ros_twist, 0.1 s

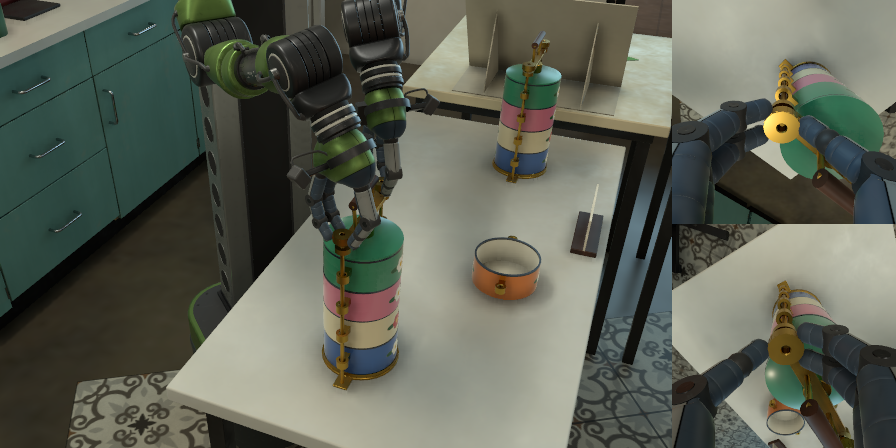R 716 -179 289, -1 0 -100, -95 -32 1, 21, tips 0 -20 146, 12 18 147, -12 18 147. L 615 -62 288, -1 2 -100, 98 -19 -2, 20, tips 0 19 145, 12 -17 146, -12 -18 146. Base. Camera 1447 -548 842, -75 37 -55, 44 90 0

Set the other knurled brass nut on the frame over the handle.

right_twist: {linear: {x: 0.000, y: 0.000, z: 0.000}, angular: {x: 0.00, y: 0.04, z: 2.07}}
right_gripper: {position: 0.026}
right_thumb: {thumb_x: 0.000, thumb_y: -0.017, thumb_z: 0.001}
right_index: {index_x: 0.000, index_y: 0.012, index_z: 0.001}
right_middle: {middle_x: 0.000, middle_y: 0.019, middle_z: 0.004}
left_twist: {linear: {x: 0.000, y: 0.001, z: -0.004}, angular: {x: 0.03, y: 0.01, z: 2.07}}
left_gripper: {position: 0.025}
left_thumb: {thumb_x: 0.000, thumb_y: 0.011, thumb_z: 0.001}
left_index: {index_x: 0.000, index_y: 0.000, index_z: 0.000}
left_middle: {middle_x: 0.000, middle_y: 0.000, middle_z: 0.000}
cmd_vel: {linear: {x: 0.000, y: 0.000}, angular: {z: 0.00}}
